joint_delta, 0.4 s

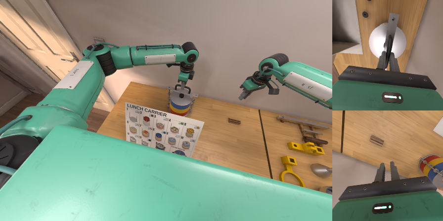R joints 84 51 -91 95 -94 85 12, 622 -307 251, 0 0 -100, -53 85 0, 16. L joints 83 20 -89 86 83 -88 149, 622 36 251, 0 0 -100, 99 -13 0, 11. Torso joints 842. Base. Camera 125 16 739, 52 13 -84, 25 -97 0

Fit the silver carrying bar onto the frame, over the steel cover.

L492499497497493507498489 B500500500
